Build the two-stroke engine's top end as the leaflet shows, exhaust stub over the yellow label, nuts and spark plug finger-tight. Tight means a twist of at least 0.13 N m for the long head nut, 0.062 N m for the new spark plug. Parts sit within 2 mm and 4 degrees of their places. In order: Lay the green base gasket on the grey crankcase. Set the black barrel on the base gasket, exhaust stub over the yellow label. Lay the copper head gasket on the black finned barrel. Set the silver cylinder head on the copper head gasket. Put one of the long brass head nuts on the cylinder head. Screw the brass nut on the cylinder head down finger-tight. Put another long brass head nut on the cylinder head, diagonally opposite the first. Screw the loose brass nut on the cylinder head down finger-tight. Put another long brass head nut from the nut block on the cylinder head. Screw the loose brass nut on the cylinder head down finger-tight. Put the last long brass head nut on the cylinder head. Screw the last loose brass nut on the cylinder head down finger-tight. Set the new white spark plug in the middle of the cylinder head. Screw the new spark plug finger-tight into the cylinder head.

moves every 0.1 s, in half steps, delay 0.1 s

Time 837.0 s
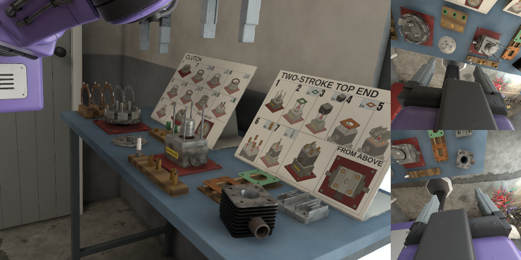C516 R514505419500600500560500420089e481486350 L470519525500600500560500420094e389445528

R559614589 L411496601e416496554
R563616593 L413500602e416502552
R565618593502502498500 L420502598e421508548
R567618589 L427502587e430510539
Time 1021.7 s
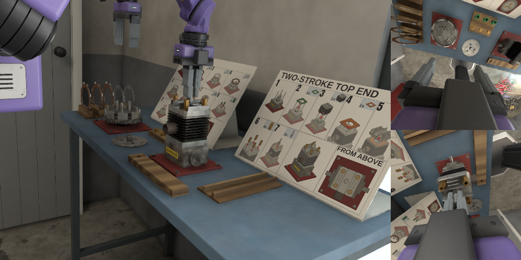C516 R501544491500600500411500455010e462445431 L446519553500600500560500420094e365445542

R500500500500408498500e539506470
R500500498500364498500
R502500498500348498500
R502500498500344500500e565526454
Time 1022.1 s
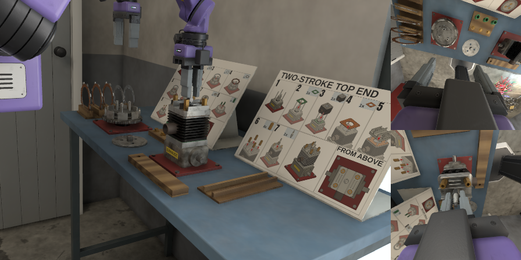C516 R500544491500600500431500428021e466445428 L446519553500600500560500420094e365445542

R502498500500344500500
R500498502500344500500e565536456
R500500500500342498500
R500500500500342498500e560544462
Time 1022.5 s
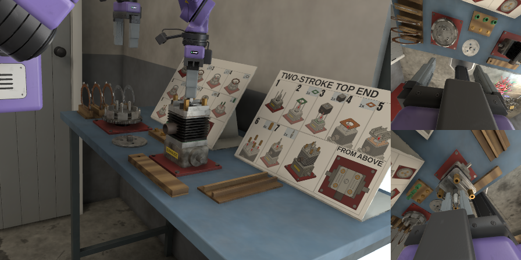C516 R501544491500600500513500401021e476450421 L446519553500600500560500420094e364445542

R500500500500342498500
R500500500500344500500e554550467
R500500500500344500500
R500500500500344500500e545554474
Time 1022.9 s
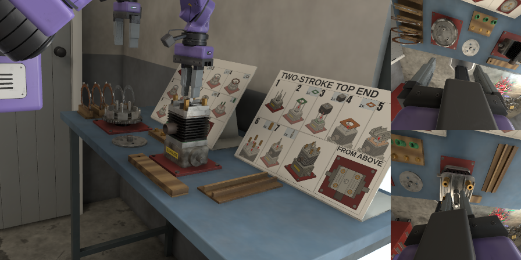C516 R500544491500600500586500449021e485457415 L446519553500600500560500420094e365445542

R500500500500344498500
R500500500500344498500e538556480
R500500500500344498500
R500500500500342498500
